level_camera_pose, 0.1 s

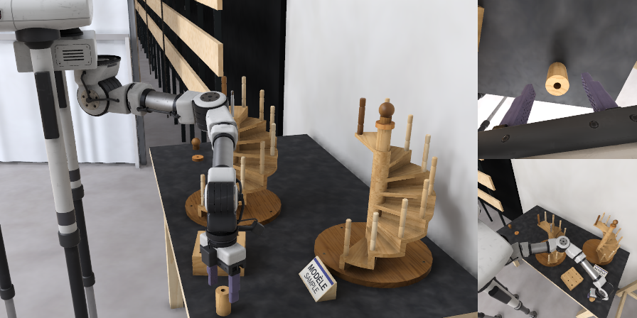R -38 681 959, 0 100 0, 60 0 -80, 70. Base. Camera 746, 0 36 93, 100 0 0
R491670490500600500560500420070 B500500500

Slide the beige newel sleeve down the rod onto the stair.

R491676490500600500560500420070
